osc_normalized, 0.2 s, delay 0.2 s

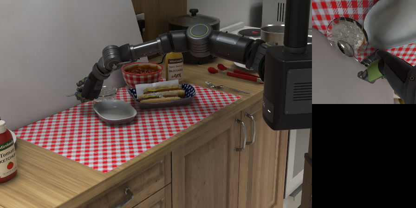R 684 -438 74, 74 -65 -20, -1 29 -96, 22, tips 16 31 113, 26 69 114, 7 70 114, -12 46 63, -26 44 58. Camera 566 1370 712, -8 -93 -36, -100 10 -2

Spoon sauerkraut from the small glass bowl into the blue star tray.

[-0.036, 0.033, 0.000, 0.011, -0.007, -0.001, 0.48, 0.000, 0.000, 0.000, 0.000, 0.000, 0.000, 0.000, 0.000, 0.000, 0.000, 0.000, 0.000, 0.000, 0.000, 0.000]
